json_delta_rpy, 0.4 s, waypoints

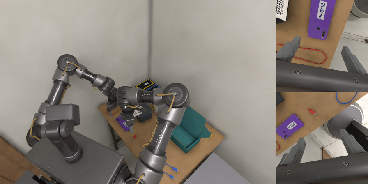R 378 -47 220, -1 0 -100, -74 -67 1, 77. L 493 128 126, 7 -2 -100, -89 44 -7, 92. Base. Camera -64 -352 1018, 63 34 -70, 45 -89 -3

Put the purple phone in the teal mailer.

{"right": {"position": {"x": 53.7, "y": -62.6, "z": -60.0}, "rotation": {"roll": 0.0, "pitch": -0.2, "yaw": -39.6}, "grip": 0.53}, "left": {"position": {"x": 1.8, "y": -39.4, "z": -50.0}, "rotation": {"roll": 1.1, "pitch": 3.3, "yaw": 0.6}}, "base": {"forward": -0.7, "left": 0.0, "turn_left": 0.0}}
